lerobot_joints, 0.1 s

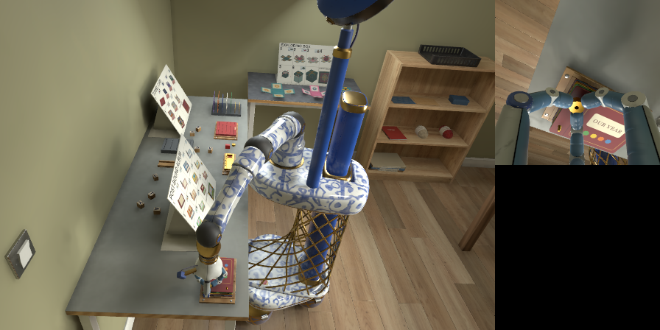R joints -73 73 -2 46 2 61 153, 248 606 40, 0 0 -100, 15 -99 0, 14, tips 0 -15 132, 13 7 131, -14 7 132. Torso joints 592. Base. Camera 67 1292 1060, 10 -80 -59, -98 -17 7
{"j1.pos": -73.5, "j2.pos": 73.1, "j3.pos": -2.0, "j4.pos": 45.8, "j5.pos": 2.3, "j6.pos": 61.0, "j7.pos": 153.2, "grip.pos": 10, "thumb_x.pos": 0.0, "thumb_y.pos": -15.4, "thumb_z.pos": 131.5, "index_x.pos": 12.6, "index_y.pos": 7.1, "index_z.pos": 131.3, "middle_x.pos": -13.8, "middle_y.pos": 7.1, "middle_z.pos": 132.2, "t1.pos": 592.5, "forward.pos": 0.0, "left.pos": 0.0, "turn_left.pos": 0.0}

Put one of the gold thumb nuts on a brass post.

{"j1.pos": -74.5, "j2.pos": 73.3, "j3.pos": -4.4, "j4.pos": 45.4, "j5.pos": 4.9, "j6.pos": 61.2, "j7.pos": 165.3, "grip.pos": 0, "thumb_x.pos": 0.0, "thumb_y.pos": -13.4, "thumb_z.pos": 129.5, "index_x.pos": 9.6, "index_y.pos": 5.1, "index_z.pos": 129.3, "middle_x.pos": -10.8, "middle_y.pos": 4.1, "middle_z.pos": 130.2, "t1.pos": 592.5, "forward.pos": 0.0, "left.pos": 0.0, "turn_left.pos": 0.0}
